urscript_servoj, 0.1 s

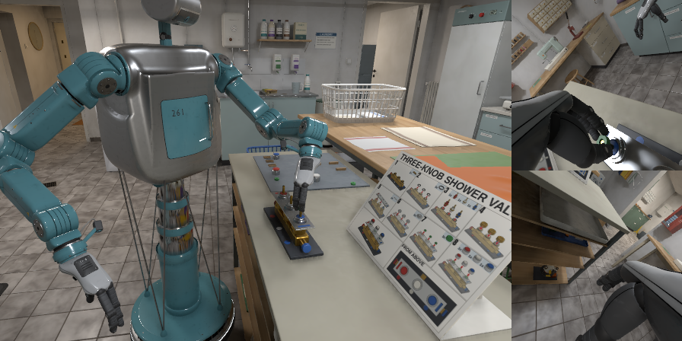R joints -28 48 9 102 45 -36 4, 331 -461 798, 0 0 -100, 100 0 0, 96, tips 15 -12 123, 21 106 124, 4 106 125. L joints 52 7 -39 68 53 -72 -34, 554 22 934, 0 0 -100, -41 91 0, 13, tips 15 -29 125, 24 -55 125, 7 -59 125. Torso joints 378. Base. Camera 915 -680 1337, -56 75 -36, 80 60 1
servoj([-0.4841, 0.8330, 0.1633, 1.7781, 0.7800, -0.6255, 0.0783]) # right
rq_move(0) # right
set_thumb([0.015, -0.012, 0.123]) # right
set_index([0.021, 0.106, 0.124]) # right
set_middle([0.004, 0.106, 0.125]) # right
servoj([0.9002, 0.1270, -0.6792, 1.1826, 0.9268, -1.2504, -0.5894]) # left
rq_move(221) # left
set_thumb([0.015, -0.029, 0.125]) # left
set_index([0.024, -0.055, 0.125]) # left
set_middle([0.007, -0.059, 0.125]) # left
set_torso([0.378])
set_base([0.000, 0.000, 0.0000])

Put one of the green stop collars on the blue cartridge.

servoj([0.8941, 0.1242, -0.6808, 1.1688, 0.9256, -1.2368, -0.6010]) # left
rq_move(255) # left
set_thumb([0.015, -0.035, 0.123]) # left
set_index([0.024, -0.053, 0.124]) # left
set_middle([0.006, -0.055, 0.124]) # left
set_base([0.000, 0.000, 0.0005])
